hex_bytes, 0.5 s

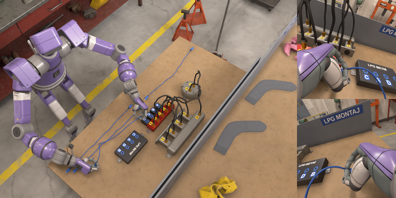R -331 1575 591, 63 65 43, 57 0 -82, 0, tips 17 37 106, 20 53 108, 7 45 62, -10 44 56. L -101 1565 867, -24 65 -72, -95 0 31, 0, tips 17 -39 104, 19 -53 108, 6 -45 62, -10 -43 55. Base. Camera 1639, -2 84 55, 100 3 0

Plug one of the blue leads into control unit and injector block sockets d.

BDD819C0981C9D97ECFFF80080080080080080080080080080080080081F69C7D48CC9DC77DFFF800800800800800800800800800800800800800800800
